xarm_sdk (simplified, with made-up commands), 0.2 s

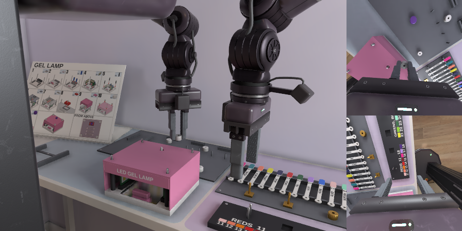R 275 -161 143, 0 0 -100, -99 -10 0, 70. L 383 81 118, 0 -1 -100, 83 -56 0, 18. Base. Camera -205 -376 375, 75 61 -27, 63 -78 1
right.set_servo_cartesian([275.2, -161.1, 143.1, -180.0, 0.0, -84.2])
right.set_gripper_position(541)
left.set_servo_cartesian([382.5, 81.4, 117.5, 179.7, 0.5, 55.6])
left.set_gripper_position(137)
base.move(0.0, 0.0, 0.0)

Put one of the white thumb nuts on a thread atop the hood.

right.set_servo_cartesian([275.2, -161.5, 142.9, -180.0, 0.0, -84.2])
left.set_servo_cartesian([368.1, 34.4, 123.9, 180.0, 1.0, 56.1])
left.set_gripper_position(0)
base.move(0.0, -0.1, 0.0)
